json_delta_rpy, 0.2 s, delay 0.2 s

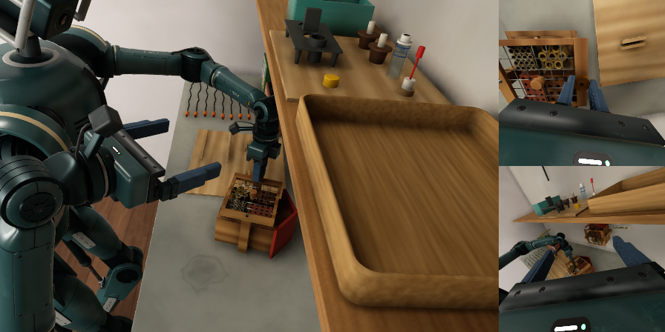R 341 -332 505, 78 62 -13, 61 -79 -7, 110. L 540 65 148, 1 0 -100, 52 86 0, 26. Base. Camera 352 -792 822, 14 79 -60, 99 -10 11

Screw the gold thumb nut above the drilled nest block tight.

{"left": {"rotation": {"roll": 0.1, "pitch": 0.1, "yaw": -0.2}, "grip": 0.34}}
